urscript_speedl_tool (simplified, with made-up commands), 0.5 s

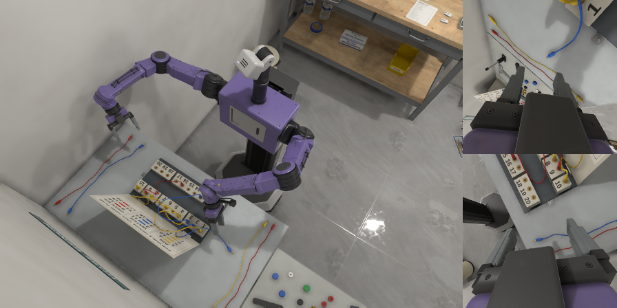R -478 1386 791, 33 85 -41, -78 0 -63, 93. L -39 1469 355, 18 79 -58, 31 52 80, 54. Base. Camera 2477, 1 90 44, 100 -1 0

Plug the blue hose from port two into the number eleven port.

right: speedl(in_tool([0.000, 0.000, 0.000, 0.00, 0.00, 0.00]), a=5)
right: rq_move(1)
left: speedl(in_tool([0.004, 0.029, 0.155, -0.20, -0.41, 1.08]), a=5)
left: rq_move(107)
set_base([0.000, 0.000, 0.000])
